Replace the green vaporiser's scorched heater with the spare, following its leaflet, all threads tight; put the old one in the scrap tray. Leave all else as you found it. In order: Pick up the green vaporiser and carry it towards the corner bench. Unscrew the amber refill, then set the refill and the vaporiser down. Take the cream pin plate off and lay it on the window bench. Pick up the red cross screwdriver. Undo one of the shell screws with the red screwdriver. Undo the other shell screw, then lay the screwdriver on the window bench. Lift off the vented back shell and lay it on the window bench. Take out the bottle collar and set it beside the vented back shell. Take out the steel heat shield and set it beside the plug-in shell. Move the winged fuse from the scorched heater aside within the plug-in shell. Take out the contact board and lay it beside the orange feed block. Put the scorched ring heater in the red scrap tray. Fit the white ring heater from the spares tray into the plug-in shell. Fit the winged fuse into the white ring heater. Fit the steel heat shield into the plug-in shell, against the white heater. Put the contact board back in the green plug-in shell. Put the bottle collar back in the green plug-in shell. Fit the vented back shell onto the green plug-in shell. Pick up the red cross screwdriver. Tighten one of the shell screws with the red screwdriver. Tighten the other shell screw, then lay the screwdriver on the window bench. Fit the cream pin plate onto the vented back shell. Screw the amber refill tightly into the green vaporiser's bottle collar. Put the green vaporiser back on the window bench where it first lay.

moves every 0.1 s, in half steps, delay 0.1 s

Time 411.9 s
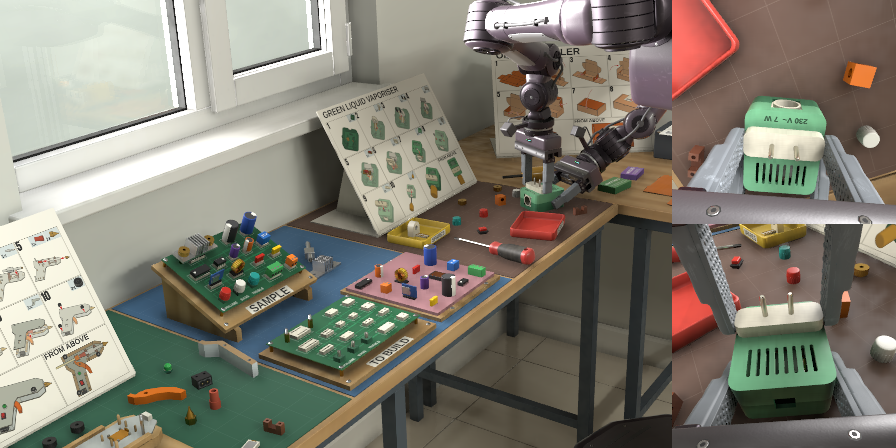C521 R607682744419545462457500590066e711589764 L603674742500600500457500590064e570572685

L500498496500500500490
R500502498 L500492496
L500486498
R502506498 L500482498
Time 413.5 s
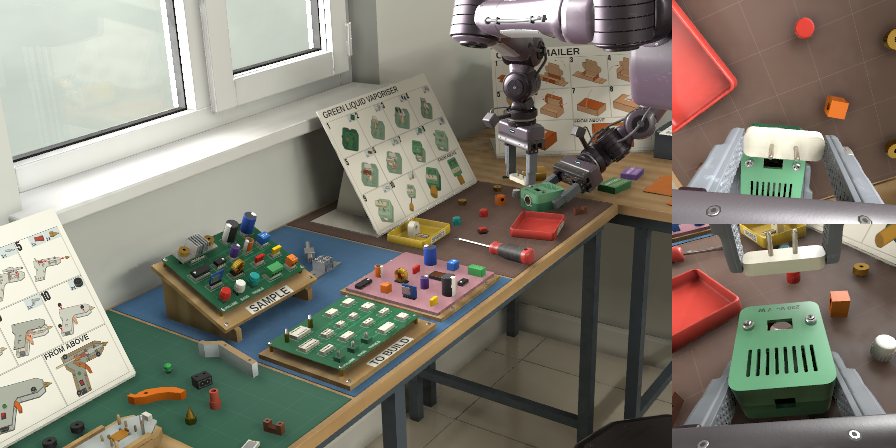C521 R608682744419545462457500590066e711589764 L589668738500600500457500590063e559567677

L451536484
L475552492e504524498
L492550497e512524505
L500542498e514524507
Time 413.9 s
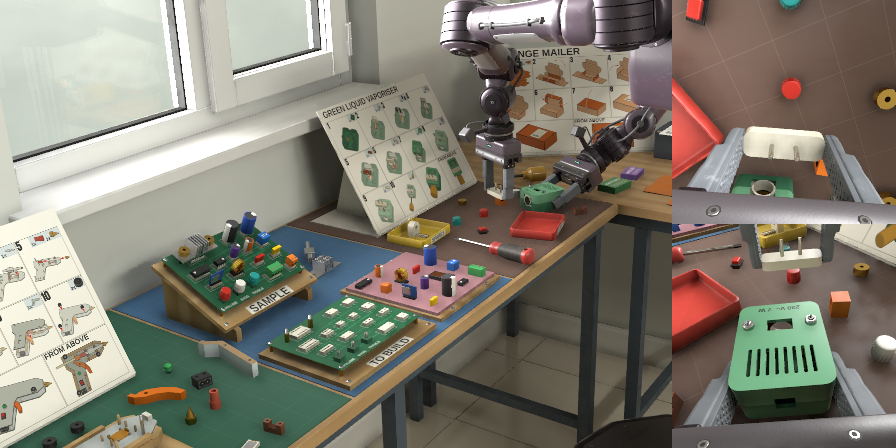C521 R607682744419545462457500590066e711589763 L580677736500600500457500590063e558571675

L500534496e512520507
L500524496502500500511
L500512498
L500502498
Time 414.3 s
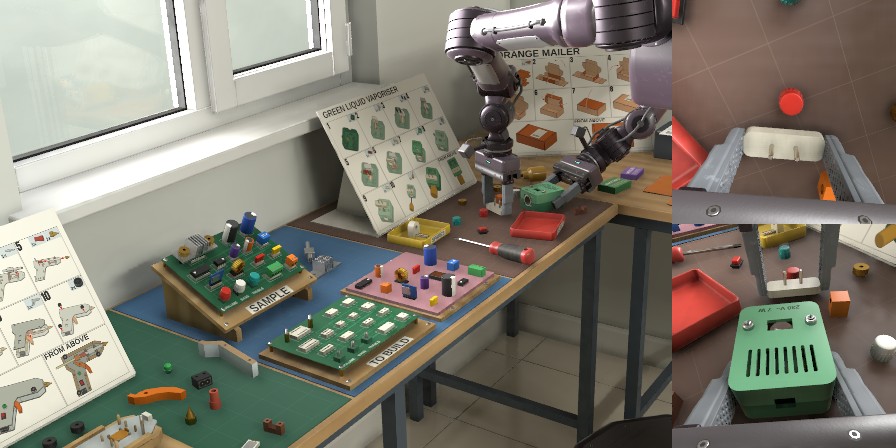C521 R608682744419545462457500590066e711589764 L580684736500600500457500590063e559575676

hold
hold
hold
hold
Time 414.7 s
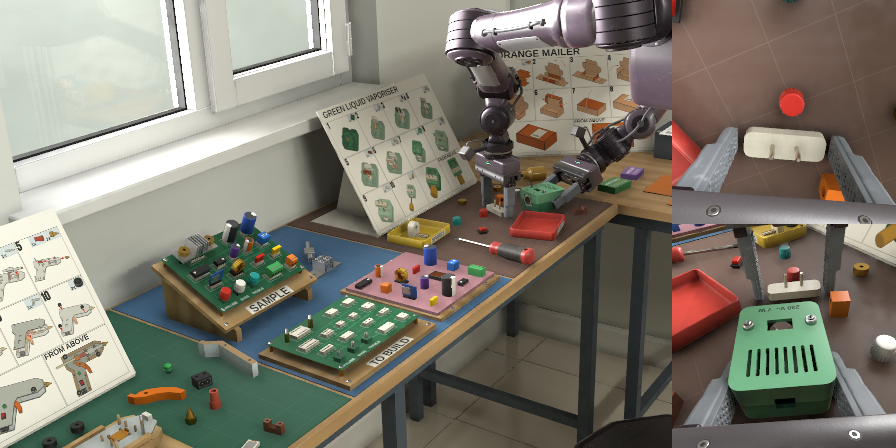C521 R608682744419545462457500590066e711589764 L580684736500600500457500590074e559575676

hold
L500470498
L498444496500500500476
L499442488500510500500
L500452474500522500500
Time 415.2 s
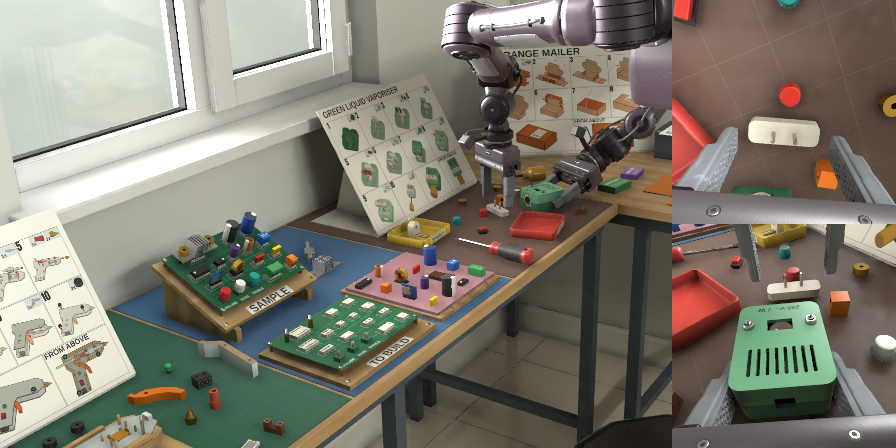C521 R608682744419545462457500590066e711589763 L580675735500600500460500592074e556569674

L500466448500534500500
L500480422500542498500
L499490406500544498500e462472447
L497494402498544500500
